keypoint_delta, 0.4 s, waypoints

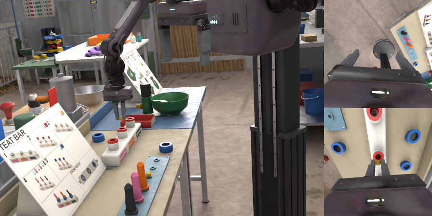R -215 499 1640, 0 100 0, -98 0 18, 16. L 37 157 913, 0 100 0, -64 0 77, 110. Base. Camera 639, -3 28 96, 100 9 0

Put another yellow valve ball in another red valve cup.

R499503501494500501504500499 L500500499500500501500500501 B500500500
